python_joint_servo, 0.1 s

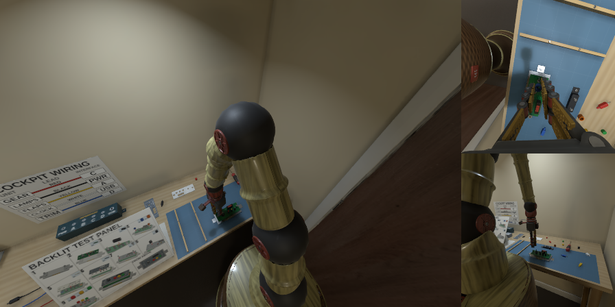R joints -9 20 8 134 -1 19 81, 417 59 942, 0 -1 -100, 94 34 0, 15. Torso joints 278. Base. Camera 50 159 1772, 64 -30 -71, -43 -90 0
arm.servo_j([-0.154, 0.340, 0.138, 2.334, -0.026, 0.328, 1.406])
arm.gripper.move(0.015)
torso.move(0.278)
base.move(0.000, 0.000, 0.000)

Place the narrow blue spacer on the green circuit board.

arm.servo_j([-0.154, 0.365, 0.157, 2.327, 0.010, 0.288, 1.375])
arm.gripper.move(0.008)
